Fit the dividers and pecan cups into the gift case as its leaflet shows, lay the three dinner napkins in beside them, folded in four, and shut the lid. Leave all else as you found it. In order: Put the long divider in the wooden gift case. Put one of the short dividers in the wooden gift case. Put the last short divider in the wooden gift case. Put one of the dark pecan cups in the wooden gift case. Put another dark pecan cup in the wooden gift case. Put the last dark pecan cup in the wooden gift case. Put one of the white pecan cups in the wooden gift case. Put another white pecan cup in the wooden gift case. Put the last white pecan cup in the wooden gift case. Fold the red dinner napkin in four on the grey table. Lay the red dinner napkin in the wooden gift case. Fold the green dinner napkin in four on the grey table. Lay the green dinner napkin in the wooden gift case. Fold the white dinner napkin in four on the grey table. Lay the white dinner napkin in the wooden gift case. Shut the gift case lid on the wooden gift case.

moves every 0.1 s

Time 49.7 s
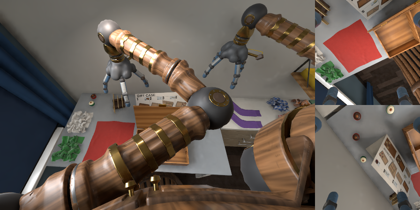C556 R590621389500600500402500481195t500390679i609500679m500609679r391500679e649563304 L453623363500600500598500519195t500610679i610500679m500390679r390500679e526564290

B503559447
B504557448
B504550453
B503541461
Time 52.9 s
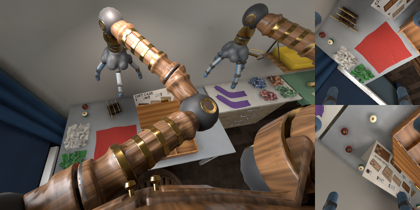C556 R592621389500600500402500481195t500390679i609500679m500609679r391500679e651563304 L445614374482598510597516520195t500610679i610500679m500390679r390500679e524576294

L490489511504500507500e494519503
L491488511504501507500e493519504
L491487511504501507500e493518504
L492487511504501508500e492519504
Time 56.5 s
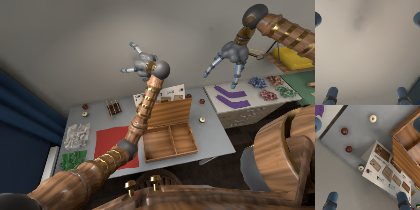C556 R592621389500600500402500481195t500390679i609500679m500609679r391500679e651563304 L466619409455546577526589462195t500610679i610500679m500390679r390500679e455655288

L482482498500509496500e478499508
L481483496501507496500e478499508
L480484495501505496500e478499508
L478486494501504495500e478498507
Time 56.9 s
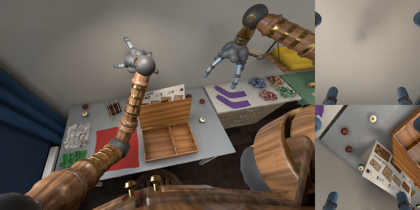C556 R592621389500600500402500481195t500390679i609500679m500609679r391500679e651563304 L458611408467548581527587460195t500610679i610500679m500390679r390500679e445655291

L477487493501503494500e478498506
L475488491501502493500e477498505
L474489490501500492500e477498505
L473490490501499492500e477497504
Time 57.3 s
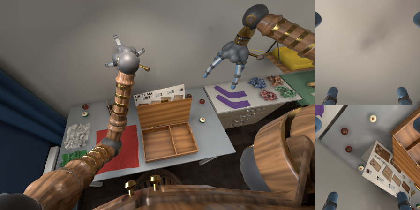C556 R592621389500600500402500481195t500390679i609500679m500609679r391500679e651563304 L450607406474549583533585460195t500610679i610500679m500390679r390500679e435655292

L472492489500499492500e477497503
L472492488500499492500e476498502
L473493487501498492500e476498501
L473493486500498492500e476498500
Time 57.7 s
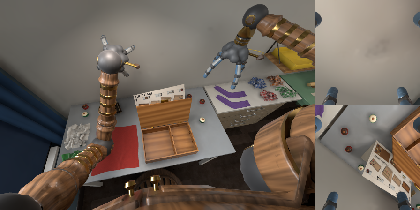C556 R592621389500600500402500481195t500390679i609500679m500609679r391500679e651563304 L437603400478551583545581462195t500610679i610500679m500390679r390500679e425654292

L474493485500498493500e477497500
L476494484500498493500e477498498
L477495483500499493500e477498497
L478495482500499494500e477498496
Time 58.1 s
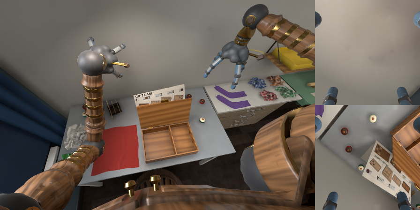C556 R592621389500600500402500481195t500390679i609500679m500609679r391500679e652563304 L427601394482553583555575464195t500610679i610500679m500390679r390500679e414654290

L479496481499499494500e478497496
L481496481499499495500e478497496
L483496482499500496500e478496496
L486498484498501497500e478495496
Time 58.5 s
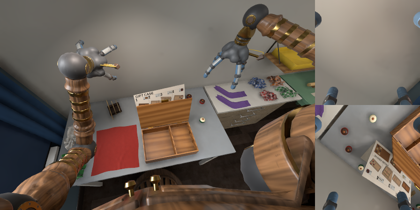C556 R592621389500600500402500481195t500390679i609500679m500609679r391500679e652563304 L419600386485555582561571464195t500610679i610500679m500390679r390500679e405653288

L490498486498503498500e477494497
L495500489497505499500e476492498
L500502493495508502500e474489500
L504504498493511505500e471485503
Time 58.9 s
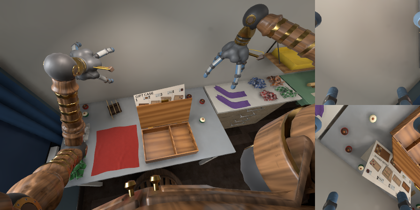C556 R592621389500600500402500481195t500390679i609500679m500609679r391500679e652563304 L417600382490558581559569458195t500610679i610500679m500390679r390500679e394650286

L509509502492514507500e469482505
L512512505491516508500e470480506
L511515506490516508500e472479506
L510516505490516508500e474478506
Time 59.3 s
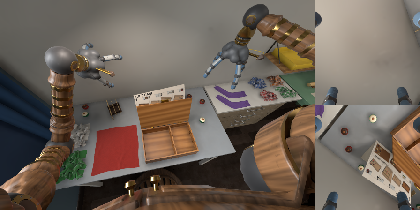C556 R593621389500600500402500481195t500390679i609500679m500609679r391500679e652563304 L422606384500568573537568437195t500610679i610500679m500390679r390500679e381642288

L509518503490515508500e475479506
L506519502490514508500e477479505
L502520501490513508500e478479504
L500520499490513507500e480479503
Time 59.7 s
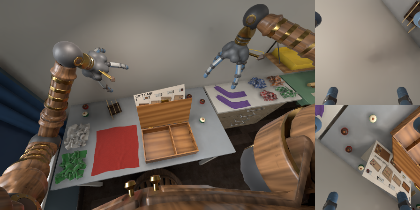C556 R593621389500600500402500481195t500390679i609500679m500609679r391500679e652563304 L426615385504579561513560421195t500610679i610500679m500390679r390500679e371633289

L498520497489512506500e481480502
L495520496489510505500e482480502
L493520495490509505500e482480501
L491520494490508504500e483481500
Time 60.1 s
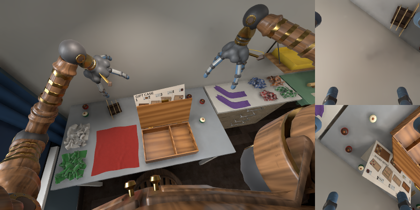C556 R593621389500600500402500481195t500390679i609500679m500609679r391500679e652563304 L424625384505588547494547412195t500610679i610500679m500390679r390500679e362625290

L489519493490507504500e484481499
L489518492490507503500e485482499
L488517491491506503500e486483499
L487516491491506503500e487484499
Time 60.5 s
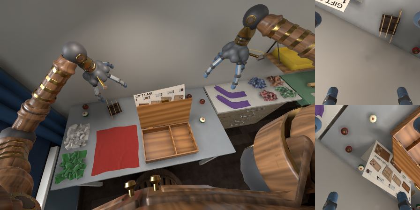C556 R593621389500600500402500481195t500390679i609500679m500609679r391500679e652563304 L420634380504594533483534407195t500610679i610500679m500390679r390500679e355617288

L485515491491505502500e488484498
L485514490492504502500e489484498
L486513490492503502500e490485499
L486512490492503501500e491486499
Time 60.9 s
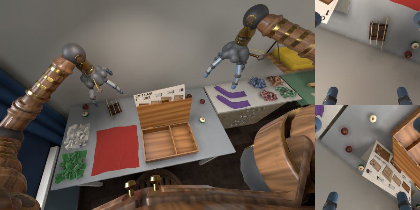C556 R593621389500600500402500481195t500390679i609500679m500609679r391500679e652563304 L414641376502598521475521405195t500610679i610500679m500390679r390500679e350610287

L486510491493503501500e492487499
L486510491494502501500e493488498
L486508491494501501500e493489498
L488507491494501501500e494490499
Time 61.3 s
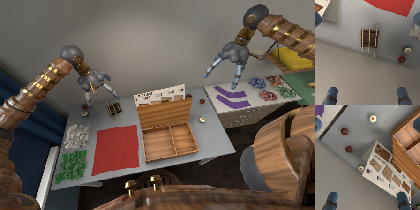C556 R593621389500600500402500481195t500390679i609500679m500609679r391500679e652563304 L408646373501599511472511405195t500610679i610500679m500390679r390500679e346605285

L489506492495501500500e495491500
L490506492496501500500e495492498
L490505493496501500500e497493500
L491504494497501501500e498493501
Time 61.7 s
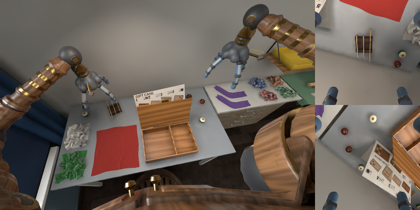C556 R593621389500600500402500481195t500390679i609500679m500609679r391500679e652563304 L403649370501600504470504405195t500610679i610500679m500390679r390500679e344601284

L493503494497501500500e498494501
L495502495498500500500e499496501
L496502496499500500500e500497502
L497501497499500500500
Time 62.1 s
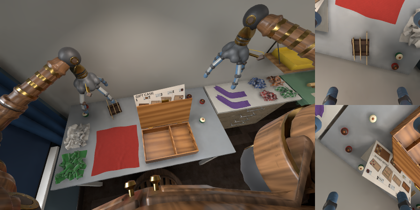C556 R593621389500600500402500481195t500390679i609500679m500609679r391500679e652563304 L401650368500600501469501405195t500610679i610500679m500390679r390500679e342600283

L497500498
hold
hold
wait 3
L499499497
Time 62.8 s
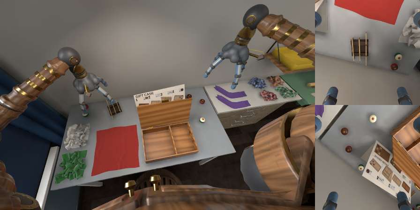C556 R593621389500600500402500481195t500390679i609500679m500609679r391500679e652563304 L401650368500600500469500405195t500610679i610500679m500390679r390500679e342599283

hold
hold
L499499498
R499501499 L499501498
R499507499e498509504 L499508499e501507503
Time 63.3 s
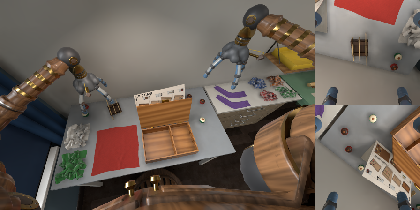C556 R593621389500600500402500481195t500390679i609500679m500609679r391500679e652564304 L400650367500600500469500405195t500610679i610500679m500390679r390500679e342600282

R499515498e498517504 L499516499e501516503
R499521498e498522503 L499522499e502522503
R500525499e498524503 L499525499e502523502
R500524499e498524503 L500524498e502523502
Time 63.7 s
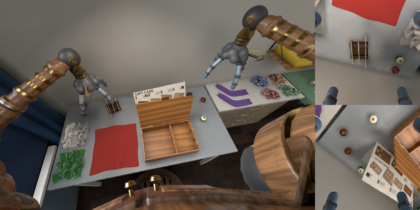C556 R593622389500600500402500481195t500390679i609500679m500609679r391500679e652564304 L400652367500600500469500405195t500610679i610500679m500390679r390500679e342600282

R499521498e498522503 L500521498e502522502
R499518498e498520503 L499518498e501519502
R499517498e498519504 L499518498e501518503
R499518498e498520504 L499519499e501520503
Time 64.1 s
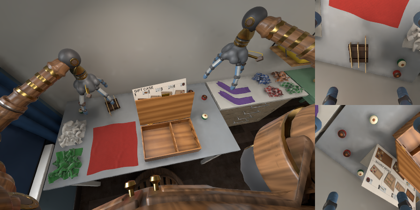C556 R593623389500600500402500481195t500390679i609500679m500609679r391500679e652565304 L400652367500600500470500405195t500610679i610500679m500390679r390500679e342601282

R499517498e498520504 L499518499e501520503
R499512499e498517504 L499513499e501516504
R500505499 Le501508504
hold
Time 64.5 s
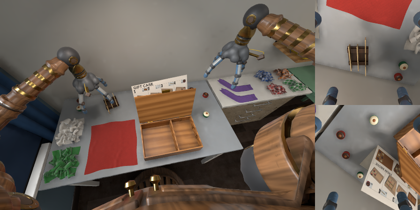C556 R593621389500600500402500481195t500390679i609500679m500609679r391500679e652563304 L400650367500600500470500405195t500610679i610500679m500390679r390500679e342599282

hold
hold
hold
L499501500t500498500i498500500m500502500r502500500e500495503
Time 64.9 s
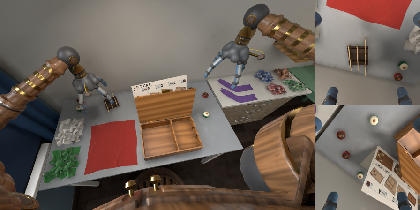C556 R593621389500600500402500481195t500390679i609500679m500609679r391500679e652563304 L400650367500600500469500405195t500610679i610500679m500390679r390500679e342599283

L499502500t500492500i492500500m500508500r508500500e498490503
L498502501t500488500i488500500m500512500r512500500e498488504
R499499498 L497502503t500490500i489500500m500511500r511500500e499490504
L497503505t500493500i489500500m500511500r511500500e501495505
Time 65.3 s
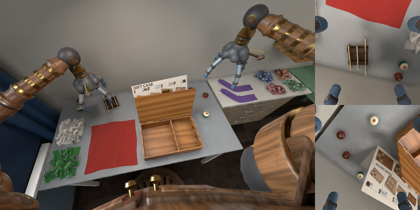C556 R593621389500600500402500481195t500390679i609500679m500609679r391500679e652564304 L400651369500600500470500405175t500598679i597500679m500403679r403500679e341595283

L496505506t500495500i489500500m500511500r511500500
L496506507t500495500i489500500m500511500r511500500
L496506508t500494500i489500500m500511500r511500500
L496507508t500492500i489500500m500511500r511500500
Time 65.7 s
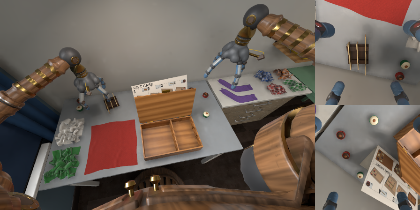C556 R593621389500600500402500481195t500390679i609500679m500609679r391500679e652563304 L398654372500600500469500405155t500590679i584500679m500416679r416500679e342595285

L495507508t500492500i489500500m500511500r511500500
L495506507t500491500i488500500m500511500r511500500
L495506507t500491500i488500500m500512500r512500500
L496506508t500491500i488500500m500512500r512500500
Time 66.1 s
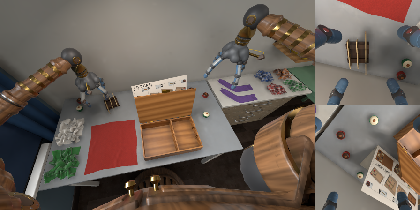C556 R593621389500600500402500481195t500390679i609500679m500609679r391500679e652563304 L396657376500600500469500405129t500579679i570500679m500430679r430500679e343596287

L496506508t500491500i488500500m500512500r512500500
L496506508t500491500i488500500m500512500r512500500
L495507508t500489500i488500500m500512500r512500500
L495507508t500488500i487500500m500513500r513500500
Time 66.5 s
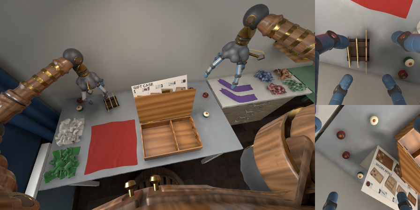C556 R593621389500600500402500481195t500390679i609500679m500609679r391500679e652563304 L395660380500600500469500405106t500568679i557500679m500443679r443500679e345597289

L495506508t500488500i487500500m500513500r513500500e504497508
L496506508t500487500i487500500m500513500r513500500
L496506508t500487500i487500500m500513500r513500500
L496506507500501500500t500487500i487500500m500513500r513500500
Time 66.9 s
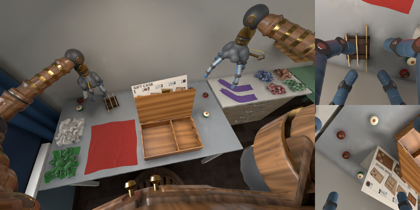C556 R593621389500600500402500481195t500390679i609500679m500609679r391500679e652563304 L393663385500600500469500405069t500550679i539500679m500460679r460500679e346596291

L495506508t500487499i487500499m500513499r513500499
L495506508t500487499i493500499m500507499r507500499
L496506508t500487500i494500500m500506500r506500500
L496506507t500489500i496500500m500504500r504500500
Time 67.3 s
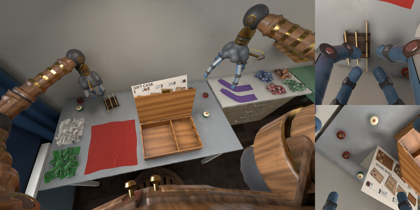C556 R593621389500600500402500481195t500390679i609500679m500609679r391500679e652563304 L391666389500600499469499405041t500533679i528500679m500472679r472500679e348597294

L495507507t500498499i494500498m500506498r506500498
L495507507t500491495i482500492m500518492r518500492
L496507507t500499499i498500499m500502499r502500499
L496507507t500492498i492500496m500508496r508500496
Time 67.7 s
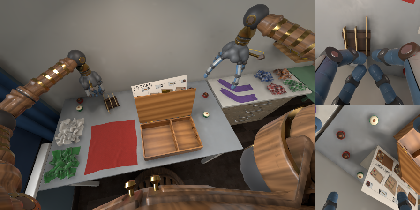C556 R593621389500600500402500481195t500390679i609500679m500609679r391500679e652563304 L389670393500600499469499405020t500524676i516500675m500484675r484500675e350598296

L497507506t500488495i486500492m500514492r514500492
L497508505t500485492i481500488m500519488r519500488
L496508505t500508504i512500506m500489506r488500506e508508505
L496508505t500510507i515499508m500485508r485499508
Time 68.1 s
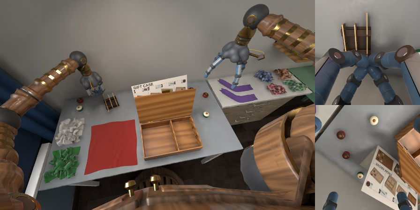C556 R593621389500600500402500481195t500390679i609500679m500609679r391500679e652563304 L388673395500600499469499405005t500515672i509501671m500490671r490501671e352600297

L497509504
L497509504m500494502
L497510503
L497510503
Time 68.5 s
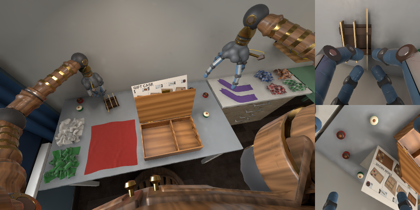C556 R593621389500600500402500481195t500390679i609500679m500609679r391500679e652563304 L387678398500600499469499405030t500525679i524500679m500476679r476500679e355602299

L498510503
L498510502
L498511502
L497511502
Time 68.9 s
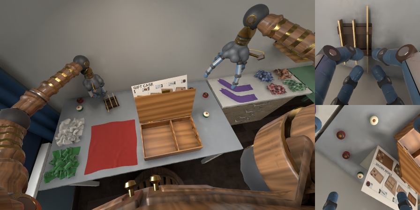C556 R593621389500600500402500481195t500390679i609500679m500609679r391500679e652563304 L386682400500600499469499405030t500525679i524500679m500475679r476500679e357604300

L498510502
L498511501
L498511501
L498511501
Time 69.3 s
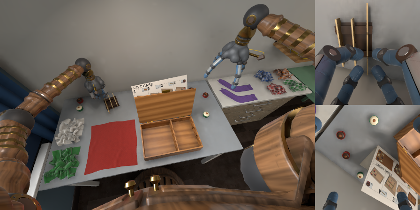C556 R593621389500600500402500481195t500390679i609500679m500609679r391500679e652563304 L386688401500600499469499405030t500525679i524500679m500475679r476500679e359606301

L498511502e506501505
L498511502
L497510501
L498511501
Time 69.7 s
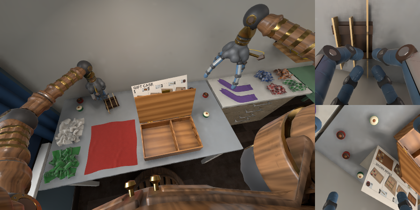C556 R593621389500600500402500481195t500390679i609500679m500609679r391500679e652563304 L385693402500600499469499405030t500525679i524500679m500475679r476500679e360607302

L498511501
L498510501
L498509501
L499507501
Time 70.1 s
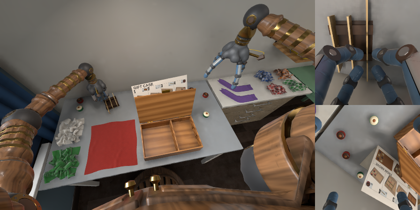C556 R593621389500600500402500481195t500390679i609500679m500609679r391500679e652563304 L384698403500600499469499405030t500525679i524500679m500475679r476500679e363609303

L499505500
L499503499
L499502499
hold
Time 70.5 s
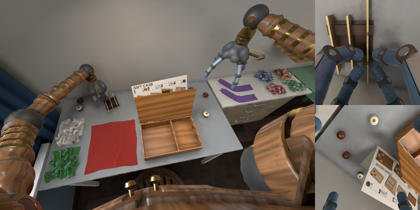C556 R593621389500600500402500481195t500390679i609500679m500609679r391500679e652563304 L384700404500600500469500405030t500525679i524500679m500475679r476500679e363610303

hold
hold
L499500499
L499502499
L500505498
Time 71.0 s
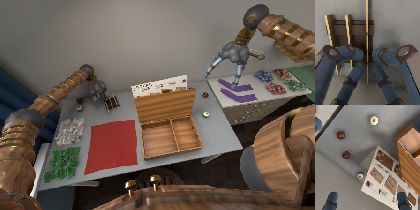C556 R593621389500600500402500481195t500390679i609500679m500609679r391500679e652563304 L384701404500600500469500405030t500525679i524500679m500475679r476500679e364610303

L500508498
L499511499
L499513499
L500515498e507503504
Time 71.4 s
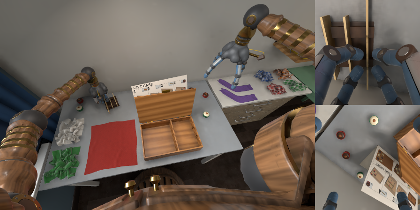C556 R593621389500600500402500481195t500390679i609500679m500609679r391500679e652563304 L384707404500600499469499405030t500525679i524500679m500475679r476500679e366612303

L500516498
L499515499
L499513498
L499511498
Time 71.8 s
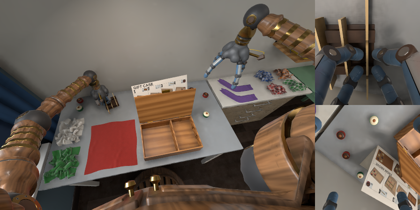C556 R593621389500600500402500481195t500390679i609500679m500609679r391500679e652563304 L384713404500600499469499405030t500525679i524500679m500475679r476500679e368614304

L500509498
L499505499
L499502499
hold
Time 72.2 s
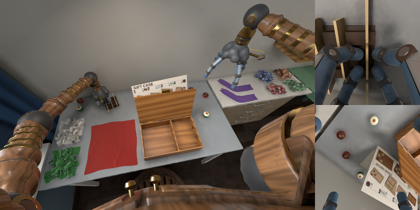C556 R593621389500600500402500481195t500390679i609500679m500609679r391500679e652563304 L384716404500600499469500405030t500525679i524500679m500475679r476500679e369615304

L500500498
hold
hold
Lt500496499i497500500m500502500r503500500
Lt500494499i495500500m500504500r505500500
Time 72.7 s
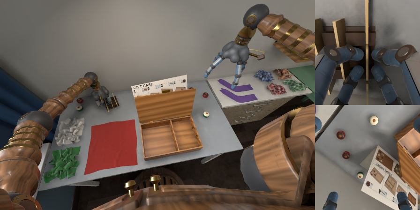C556 R593621389500600500402500481195t500390679i609500679m500609679r391500679e652563304 L384716404500600500469500405027t500523679i523500679m500476679r477500679e369615304

Lt500494500i494500500m500504500r505500500
Lt500495500i494500500m500505500r506500500
Lt500495500i494500500m500505500r506500500
Lt500495500i494500500m500505500r506500500
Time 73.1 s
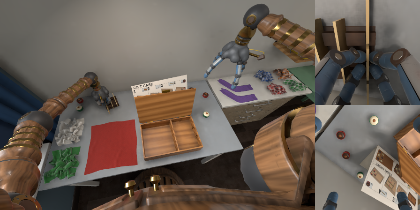C556 R593621389500600500402500481195t500390679i609500679m500609679r391500679e652563304 L384716404500600500469500405014t500516679i516500680m500482679r484500679e369615304

Lt500495500i494500499m500505500r506500499
Lt500501500i499500499m500505500r506500499
Lm500503500r501499500
Lt500491496i486501493m500510494r511499494
